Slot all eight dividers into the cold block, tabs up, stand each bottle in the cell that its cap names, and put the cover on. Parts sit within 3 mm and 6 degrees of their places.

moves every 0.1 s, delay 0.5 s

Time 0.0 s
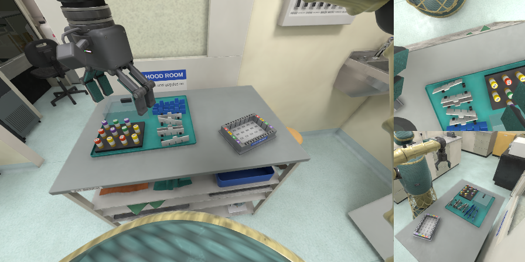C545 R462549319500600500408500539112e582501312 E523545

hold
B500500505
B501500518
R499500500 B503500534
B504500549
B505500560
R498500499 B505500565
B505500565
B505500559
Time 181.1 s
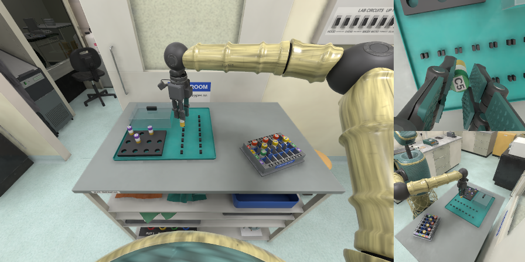C541 R493595381500600501542499591020e604532333 E511542

R555501490e544506471
R554501490e541506470
R554501490e540507468
R554501490e538508467
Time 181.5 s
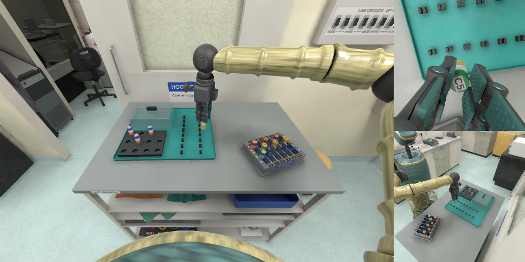C541 R517595376499600501542500591020e625533323 E511542

R554500489e536509466
R554500489e535510464
R553500490500501499500e532510464
R553501490e530510463
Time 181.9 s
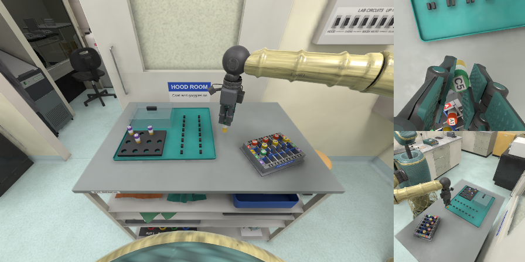C541 R541596372499600500542500591020e644536309 E511542

R553501490e529511462
R553502490e526512463
R551504491e524514464
R547505491
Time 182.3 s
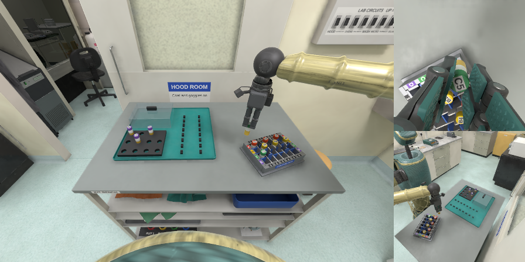C541 R565596367500600500543500590020e660541293 E511542

R538507493
R528509495
R516510497
R508508499
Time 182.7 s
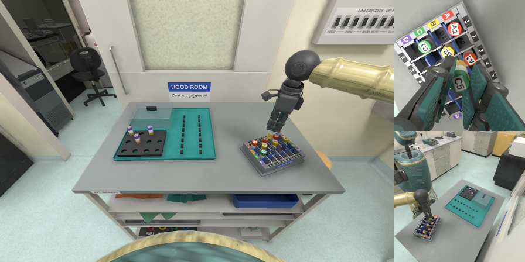C541 R588597362500600500543500590020e672547276 E511542

R502504500
hold
hold
hold
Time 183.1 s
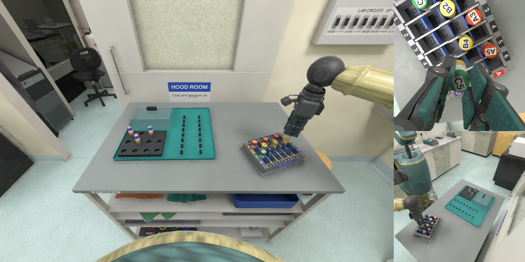C541 R601601360500600500543500590020e677551267 E511542

hold
hold
R498499500
hold
hold
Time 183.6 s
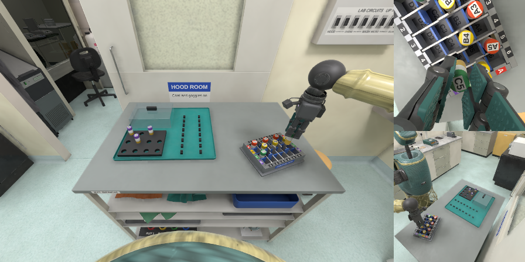C541 R602602360500600500543500590020e677551266 E511542

hold
R499506499
R499512499501500500500
R500516500
R500517500
R499518500
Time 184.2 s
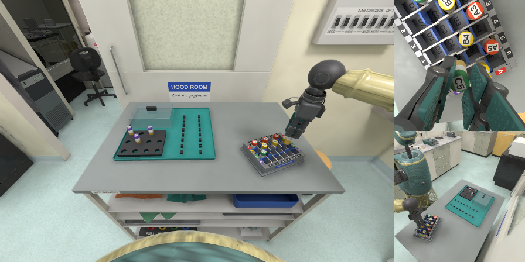C541 R602602360500600500543500590020e677551267 E511542

R499517499
R500517499
R500516500
R499514500e501508501
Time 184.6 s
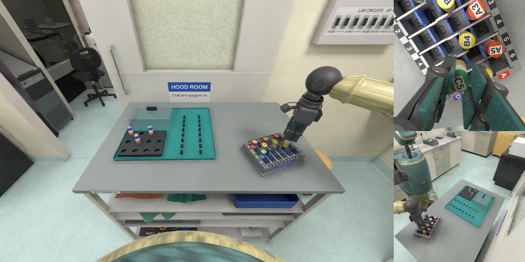C541 R602609360500600501543499590020e678553266 E511542

R499510500
hold
hold
R499500500500500500510
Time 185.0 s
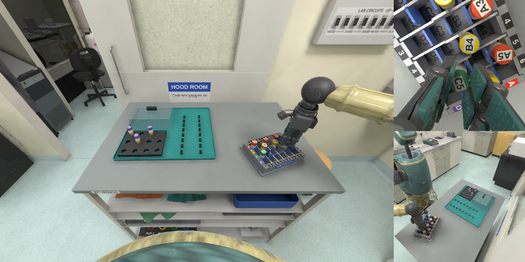C541 R602616359500600501543499590020e678556266 E511542

R499500500500500500509
hold
hold
R499498500
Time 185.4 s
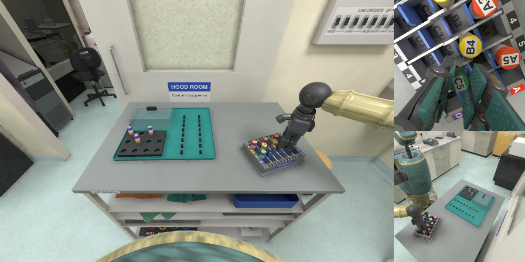C541 R602619359500600501543499590020e678557267 E511542

R499491500
R496484501
R480481504
R462482507
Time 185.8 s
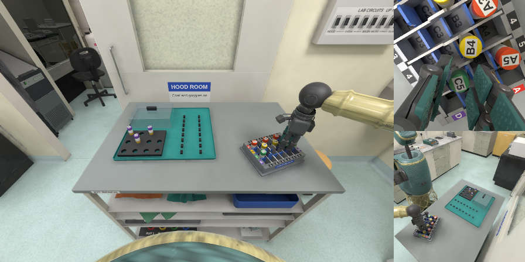C541 R602619359500600501543499590029e678557267 E511542

R451488510e480487537
R447493511e477490541
R446496511e474490542
R446498511e471489541
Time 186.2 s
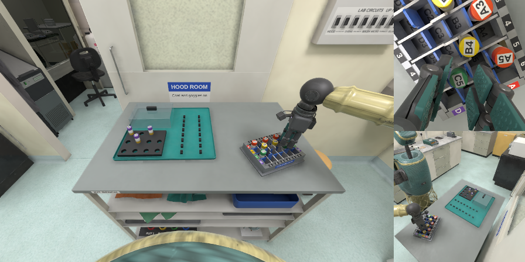C541 R598613360500600501543499590029e676554269 E511542

R445499511e468489541
R446499511e468492539
R446499511e466493538
R447500511e464494537
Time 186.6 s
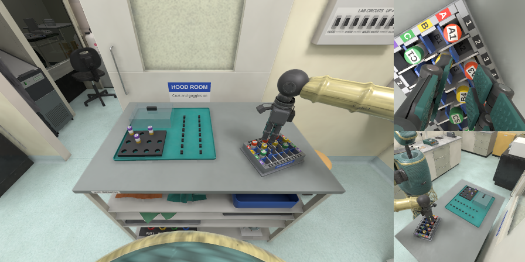C541 R576610365501600501543499590029e667549286 E511542

R446499511e461494536
R446499511e460494534
R446500511500500501500e459495532
R446500511e457497531
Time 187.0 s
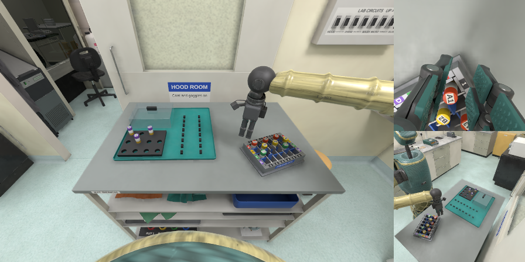C541 R552609370501600501543499590029e652545304 E511542

R446500511e456498529
R446499511e455498527
R446499510
R446499511
